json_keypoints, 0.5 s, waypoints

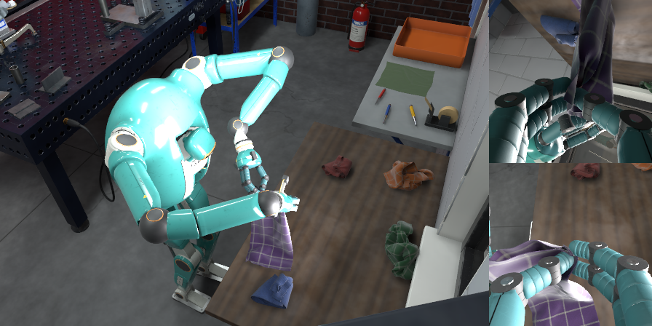R 510 -80 1020, 0 71 -71, 100 0 0, 0, tips 0 -6 142, 12 7 145, -12 6 145. L 411 -79 1018, 58 -58 -57, 50 81 -31, 0, tips 0 9 144, 12 -6 146, -12 -8 146. Base. Camera 806 -933 2078, -33 63 -70, 91 42 -4
{"right": {"points": [510.4, -164.6, 1104.6, 500.3, -79.9, 1019.6, 520.3, -79.9, 1019.6], "thumb": [0.0, -5.5, 142.0], "index": [11.5, 6.6, 144.8], "middle": [-11.5, 6.1, 144.6]}, "left": {"points": [341.6, -9.4, 1086.2, 416.5, -71.0, 1014.8, 406.4, -87.1, 1021.0], "thumb": [0.0, 8.7, 143.6], "index": [11.5, -6.4, 145.7], "middle": [-11.5, -8.0, 145.8]}, "base": [0.0, 0.0, 0.000]}

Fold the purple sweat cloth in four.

{"right": {"points": [510.7, -123.6, 1062.8, 501.2, -38.8, 977.8, 521.2, -38.8, 977.9], "thumb": [0.0, 10.4, 133.0], "index": [11.5, -6.5, 138.5], "middle": [-11.5, -7.9, 137.5]}, "left": {"points": [344.4, 33.0, 1046.6, 415.5, -29.4, 972.1, 405.4, -45.4, 978.6], "thumb": [0.0, -10.6, 133.3], "index": [11.5, 9.9, 137.6], "middle": [-11.5, 8.5, 137.7]}}
